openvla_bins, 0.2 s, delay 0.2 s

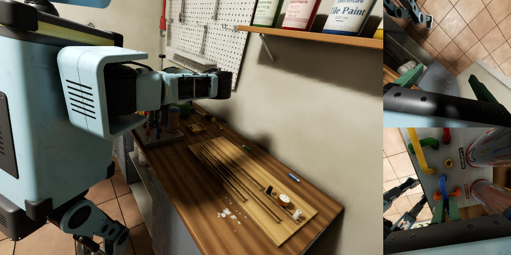R -187 -29 889, -12 86 50, 84 -18 51, 10. L -724 -235 920, -11 86 50, -90 -29 31, 110. Base. Camera 538, 12 -86 -50

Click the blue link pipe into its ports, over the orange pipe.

128 132 130 128 128 128 0 128 128 128 128 128 128 255 128 128 128
